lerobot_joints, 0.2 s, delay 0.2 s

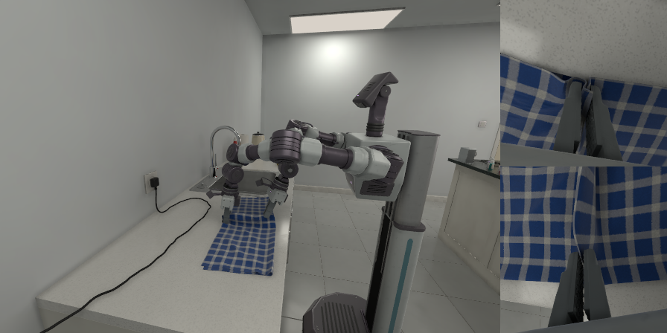R joints 107 -22 -101 81 -71 -4 -5, 480 215 949, 35 15 -92, 33 -95 -3, 5. L joints 105 23 -121 70 -67 14 -34, 643 231 912, 13 3 -99, 14 -99 -1, 8. Torso joints 692. Camera 367 1038 1387, 20 -94 -26, -98 -21 1
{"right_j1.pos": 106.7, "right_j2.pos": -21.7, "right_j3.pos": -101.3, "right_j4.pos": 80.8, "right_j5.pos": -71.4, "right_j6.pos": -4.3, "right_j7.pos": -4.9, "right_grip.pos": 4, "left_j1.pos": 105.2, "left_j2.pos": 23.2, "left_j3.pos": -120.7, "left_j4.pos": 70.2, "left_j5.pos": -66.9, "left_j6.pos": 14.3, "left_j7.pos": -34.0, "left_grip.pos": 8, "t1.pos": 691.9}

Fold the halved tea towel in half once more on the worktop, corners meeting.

{"right_j1.pos": 107.7, "right_j2.pos": -21.2, "right_j3.pos": -100.3, "right_j4.pos": 81.9, "right_j5.pos": -71.5, "right_j6.pos": -4.5, "right_j7.pos": -4.7, "right_grip.pos": 7, "left_j1.pos": 106.4, "left_j2.pos": 24.8, "left_j3.pos": -120.0, "left_j4.pos": 72.3, "left_j5.pos": -67.0, "left_j6.pos": 13.8, "left_j7.pos": -33.6, "left_grip.pos": 4, "t1.pos": 692.1}
